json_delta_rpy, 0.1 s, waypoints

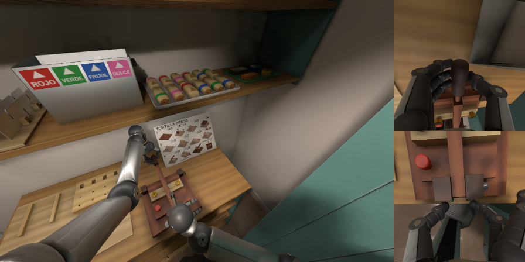R 331 86 114, 26 16 -95, 50 -86 0, 40, tips 0 -29 145, 23 102 129, 0 28 147, -23 102 129. L 667 282 106, -3 -21 -98, 48 -86 17, 25, tips 0 22 144, 23 -20 146, 0 -21 146, -23 -19 146. Base. Head 0 41. Camera 139 1 811, 75 0 -66, 0 -100 0

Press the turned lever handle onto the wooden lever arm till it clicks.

{"right": {"position": {"x": 0.6, "y": 0.1, "z": 0.6}, "rotation": {"roll": 0.0, "pitch": -0.1, "yaw": 0.0}, "grip": 0.32, "thumb": {"thumb_x": 0.0, "thumb_y": -0.1, "thumb_z": -0.1}, "index": {"index_x": 0.0, "index_y": -1.3, "index_z": 1.7}, "middle": {"middle_x": 0.0, "middle_y": 0.1, "middle_z": -0.1}, "ring": {"ring_x": 0.0, "ring_y": -0.2, "ring_z": 0.2}}, "left": {"position": {"x": -1.6, "y": -0.7, "z": -0.2}, "rotation": {"roll": 0.3, "pitch": -0.7, "yaw": -0.4}, "grip": 0.09, "thumb": {"thumb_x": 0.0, "thumb_y": -34.0, "thumb_z": -18.0}, "index": {"index_x": 0.0, "index_y": 19.9, "index_z": -8.0}, "middle": {"middle_x": 0.0, "middle_y": 21.9, "middle_z": -7.9}, "ring": {"ring_x": 0.0, "ring_y": 17.6, "ring_z": -7.2}}, "base": {"forward": -0.2, "left": 0.0, "turn_left": 0.0}, "head": {"pan": -0.3, "tilt": 0.1}}
